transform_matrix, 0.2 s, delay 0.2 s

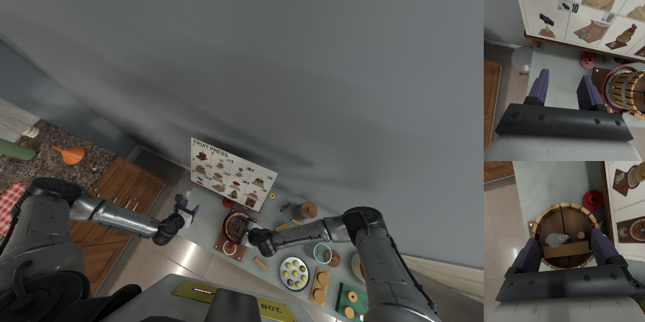R 193 11 203, 14 59 -79, 97 -24 0, 84. L 242 259 241, 63 -13 -77, -21 -98 0, 50. Base. Head 11 69. Camera 215 11 1023, 36 7 -93, 19 -98 0
right matrix: 0.186 0.972 0.145 0.193 0.769 -0.236 0.594 0.011 0.612 0.001 -0.791 0.203; gripper: 0.084
left matrix: 0.750 -0.210 0.628 0.242 -0.163 -0.978 -0.133 0.259 0.641 -0.003 -0.767 0.241; gripper: 0.050
base: 0.000 0.000 0.000
head: 0.195 1.199

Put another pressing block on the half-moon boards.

right matrix: 0.186 0.972 0.145 0.191 0.770 -0.236 0.593 0.000 0.610 0.001 -0.792 0.218; gripper: 0.090
